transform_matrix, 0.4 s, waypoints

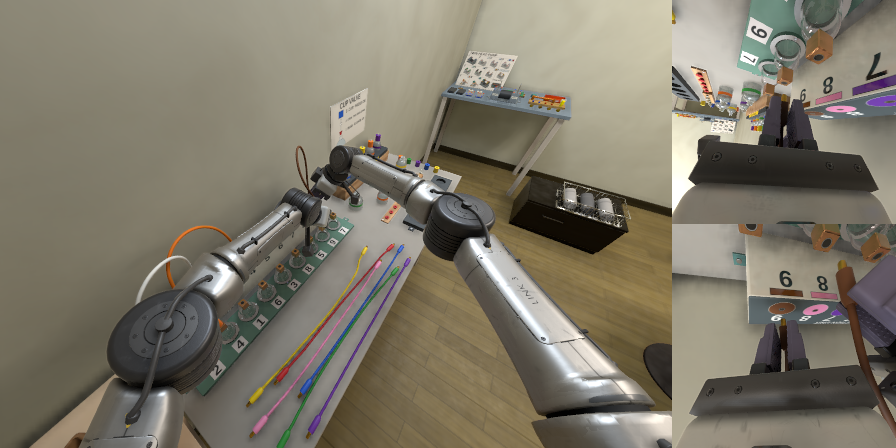R 774 -213 148, 34 48 -81, -82 57 -1, 12. L 694 -192 122, 45 -38 -80, 65 76 1, 12. Base. Camera 232 -34 612, 62 -30 -73, -43 -90 0
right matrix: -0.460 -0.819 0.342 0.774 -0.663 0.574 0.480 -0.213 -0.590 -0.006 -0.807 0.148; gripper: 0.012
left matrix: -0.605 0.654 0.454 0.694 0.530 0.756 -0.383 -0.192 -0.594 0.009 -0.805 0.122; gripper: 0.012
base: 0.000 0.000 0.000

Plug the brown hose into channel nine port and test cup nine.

right matrix: -0.464 -0.815 0.348 0.780 -0.661 0.579 0.477 -0.205 -0.590 -0.009 -0.807 0.137; gripper: 0.000
left matrix: -0.605 0.655 0.454 0.697 0.531 0.756 -0.384 -0.196 -0.594 0.009 -0.804 0.109; gripper: 0.000
